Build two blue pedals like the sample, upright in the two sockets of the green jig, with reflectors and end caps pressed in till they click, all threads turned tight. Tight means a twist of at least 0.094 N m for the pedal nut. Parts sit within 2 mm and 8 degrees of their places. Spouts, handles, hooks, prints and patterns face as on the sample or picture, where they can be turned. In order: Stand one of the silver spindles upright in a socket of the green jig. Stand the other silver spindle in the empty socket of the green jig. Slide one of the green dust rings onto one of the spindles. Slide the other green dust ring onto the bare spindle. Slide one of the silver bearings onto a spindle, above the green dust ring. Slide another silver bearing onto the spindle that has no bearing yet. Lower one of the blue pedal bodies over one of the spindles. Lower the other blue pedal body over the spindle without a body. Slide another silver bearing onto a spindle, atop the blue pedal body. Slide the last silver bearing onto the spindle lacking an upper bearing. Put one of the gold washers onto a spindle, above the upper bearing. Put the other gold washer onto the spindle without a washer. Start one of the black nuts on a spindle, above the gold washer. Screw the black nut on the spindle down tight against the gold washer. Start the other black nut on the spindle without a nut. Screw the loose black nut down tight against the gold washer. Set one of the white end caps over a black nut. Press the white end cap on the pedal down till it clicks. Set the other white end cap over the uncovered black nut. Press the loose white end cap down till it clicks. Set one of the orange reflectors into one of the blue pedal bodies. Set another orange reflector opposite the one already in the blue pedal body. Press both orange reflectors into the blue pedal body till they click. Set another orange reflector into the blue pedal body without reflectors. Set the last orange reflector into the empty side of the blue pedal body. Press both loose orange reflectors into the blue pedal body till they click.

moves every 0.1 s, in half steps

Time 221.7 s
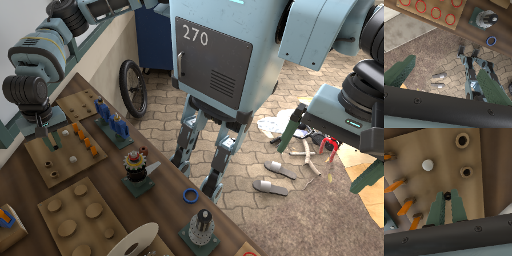C544 R405642366500600500428500431012e408566440 L560571306500600500422500562110e635516325

R551454526500408500500e481470525
R553456528502406500500e483468521
R555458528502404500500e487472520
R557460528500406500500e489476518
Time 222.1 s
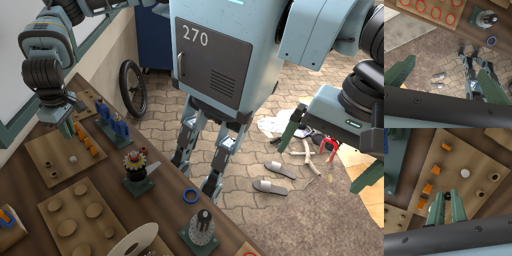C544 R418631372500600500498500400012e404560446 L560571306500600500422500562110e635516325

R557462528500406500500
R557464530502406500500
R557462530502406500500
R559466530500406500500
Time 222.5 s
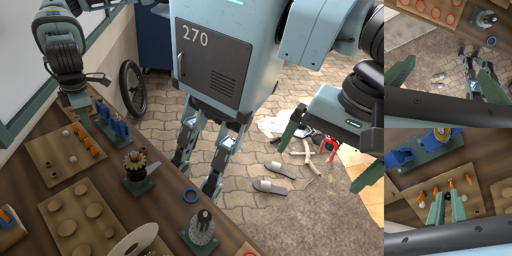C544 R431623378500600500562500422012e403556449 L560571306500600500422500562110e635516325

R559470530500406500500
R561470530502406500500e498478498
R561474530502406500500e498478492
R559480528500408500500
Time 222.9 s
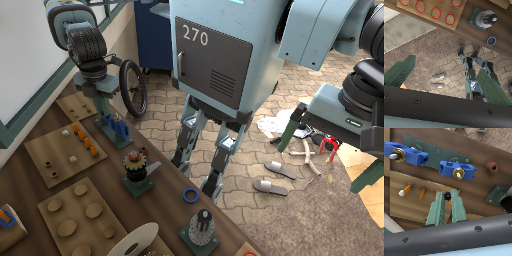C544 R444617384500600500598500480012e402552448 L560571306500600500422500562110e635516325

R549496526502420500500
R535504517500436500500
R520506509500464500500
hold
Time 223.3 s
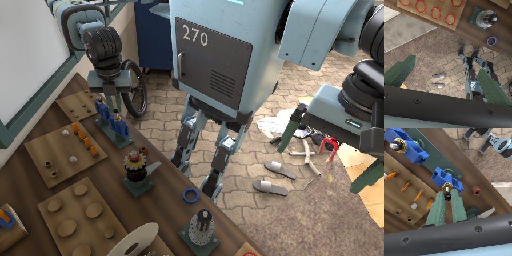C544 R451617388500600500598500519012e402552447 L560571306500600500422500562110e635516325

hold
hold
hold
R498512502
R496522502
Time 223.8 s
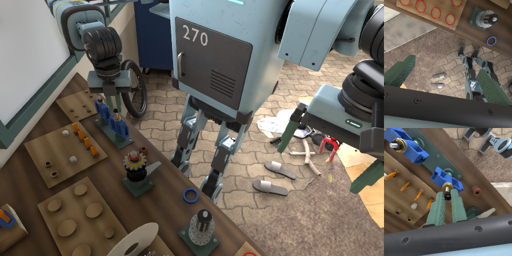C544 R450618388500600500598500518012e402552447 L560571306500600500422500562110e635516325

R498528502
R500526500
R500516498
R500506500
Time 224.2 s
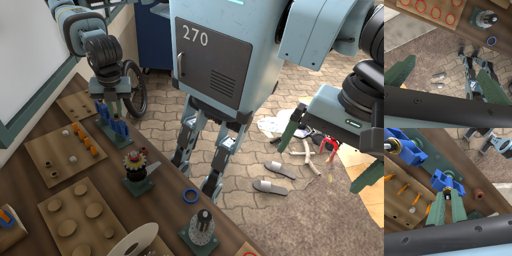C544 R450623388500600500598500518012e403555447 L560571306500600500422500562110e635516325

hold
hold
R500504500500546498500
R500504500500592498500
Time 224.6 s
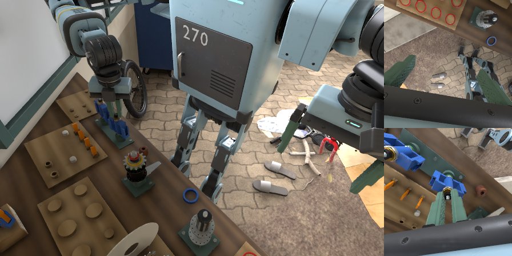C544 R450623388500600500600500496012e403555447 L560571306500600500422500562110e635516325

R500504500500612500500e502514502
R498504500500614500500
R498504500500614498500
R498504500500614498500
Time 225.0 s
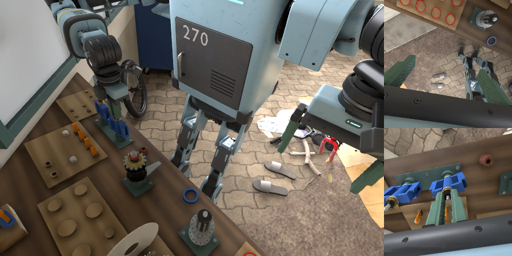C544 R450623388500600500572500431012e403559448 L560571306500600500422500562110e635516325

R500504500500614500500
R500504500500616500500e504514502
R500504500500616500500
R498504500500616500500
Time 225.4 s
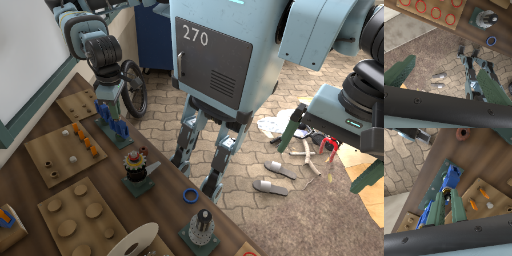C544 R450623388500600500497500400012e404562449 L560571306500600500422500562110e635516325

R498504500500614500500
R498504500500614500500
R498504502500616500500
R500504502500616498500e504516506
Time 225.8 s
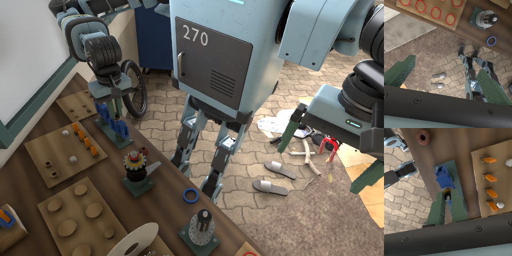C544 R450623388500600500418500443012e405566450 L560571306500600500422500562110e635516325

R500504502500614500500
R500504500500614500500
R498504500500614500500
R498504502500616498500
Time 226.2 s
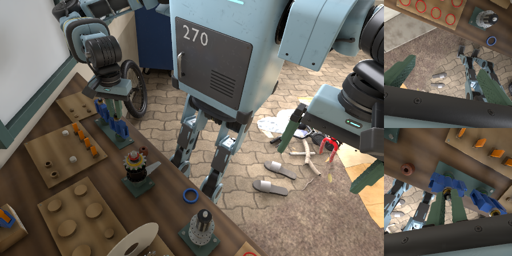C544 R450623388500600500403500523012e406570451 L560571306500600500422500562110e635516325

R498504502500616498500e506518506
R500504502500616500500
R500504500500616500500
R500502500500616500500
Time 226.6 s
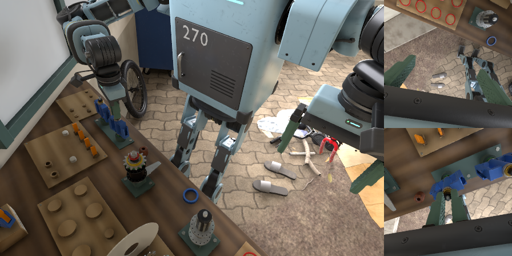C544 R450623388500600500452500588012e408574452 L560571306500600500422500562110e635516324

R498502502500614500500
R498502502500610500500e510518506
R500502500500590500500
R500502500500568500510
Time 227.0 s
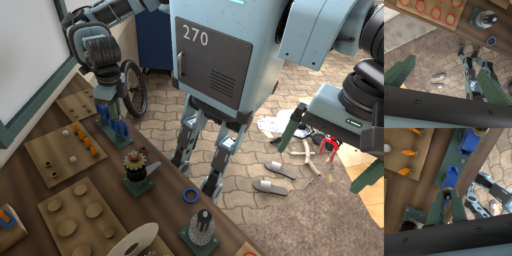C544 R450623388500600500522500598013e410579452 L560571306500600500422500562110e635516325

R500502500500536500509
hold
hold
R500500500500500500500
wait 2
R500500500500454500500
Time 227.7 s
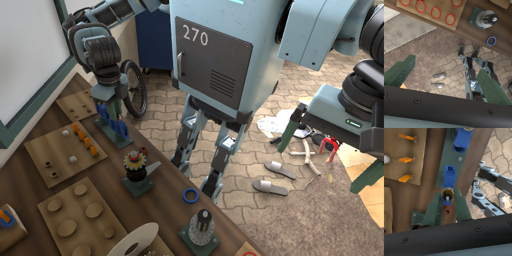C544 R450623388500600500532500595021e411580452 L560571306500600500422500562110e635516325

R500500500500408500500
R500500500500388500500
R500500500500386500500e486472496
R500500500500386500500
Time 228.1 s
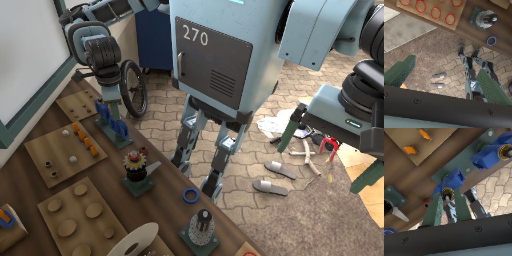C544 R450623388500600500469500595021e408575452 L560571306500600500422500562110e635516325

R500500500500388502500
R500500500500388502500
R500500500500386500500
R500500500502386500500
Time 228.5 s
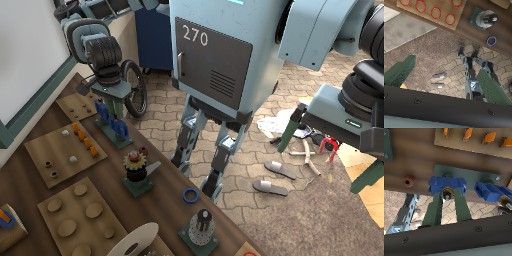C544 R450623388500600500405500531021e407571451 L560571306500600500422500562110e635516325

R500500500502388500500e492476494
R500500500500386500500
R500498500500386500500
R502500500500388500500
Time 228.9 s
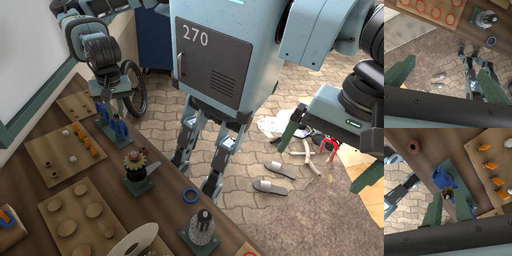C544 R450623388500600500413500450021e405567450 L560571306500600500422500562110e635516325

R500500500500388502500
R500500500500386502500
R500498500500386500500e494476494
R500500500500388500500
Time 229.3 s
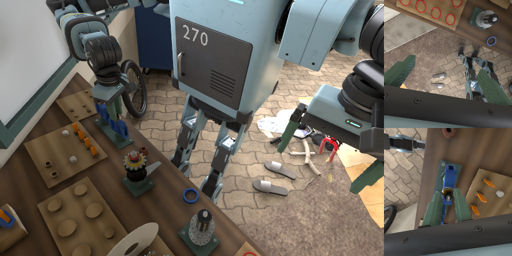C544 R450623388500600500479500402021e404563449 L560571306500600500422500562110e635516325

R500500500500386500500
R500500500500386502500
R500500500500386502500
R500500500500386500500
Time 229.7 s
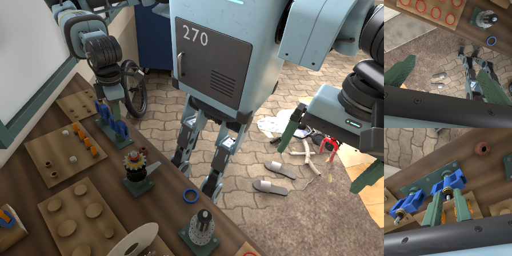C544 R450623388500600500559500419021e403560448 L560571306500600500422500562110e635516325

R500500500502388500500e496480494
R500500500500386502500
R500500500500390500500
R500500500500410500500
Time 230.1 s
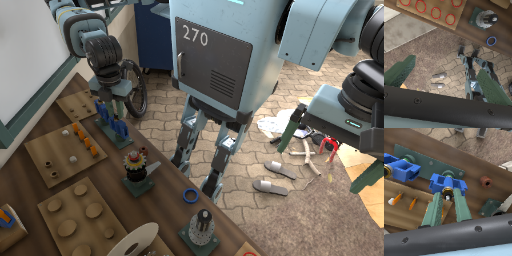C544 R450623388500600500598500479021e403556447 L560571306500600500422500562110e635516325

R500500500500432500500
R500498500500462500500
hold
R500500500
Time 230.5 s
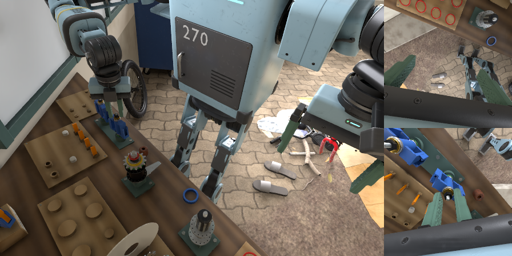C544 R450623388500600500598500520021e403555447 L560571306500600500422500562110e635516325

R500502500500500500479
hold
R500500500
hold
hold
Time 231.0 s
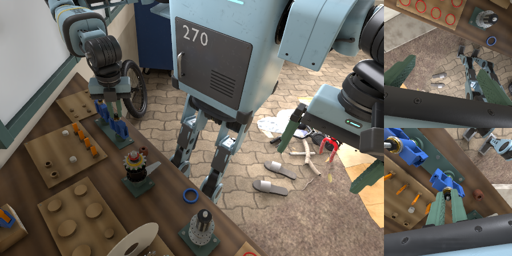C544 R450623388500600500598500520012e403555447 L560571306500600500422500562110e635516325

hold
R500500500500546500500
R500500500500594500500e502508500
R500500500500612500500
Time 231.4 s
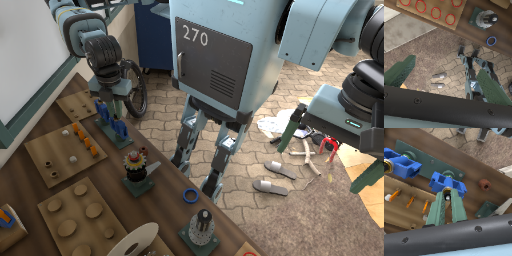C544 R450623388500600500597500477012e403556447 L560571306500600500422500562110e635516325

R500500500500612500500
R500500500500614500500
R500500500500614500500
R500500500500614500500
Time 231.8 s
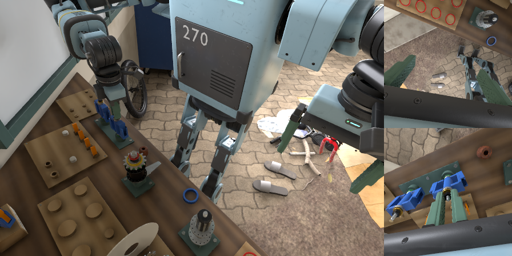C544 R450623388500600500548500412012e404560448 L560571306500600500422500562110e635516325

R500500500500612500500e502512504
R500500500498614500500
R498500500500614500500
R498500500500614500500
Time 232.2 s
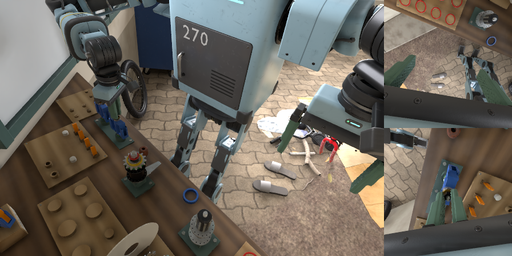C544 R450623388500600500467500406012e404563449 L560571306500600500422500562110e635516325

R500500500500612500500
R500500500500614500500e504514504
R500500500498614500500
R500500500498612500500
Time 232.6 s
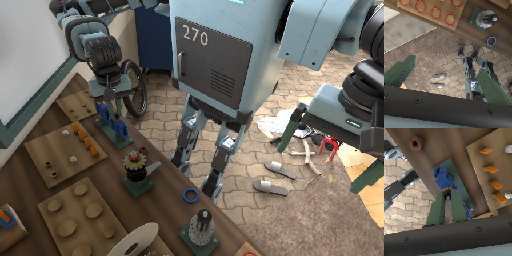C544 R450623388500600500408500461012e405567450 L560571306500600500422500562110e635516325

R500500500500614498500
R500500500500614498500e504516502
R500500500500614500500
R500500500498614500500
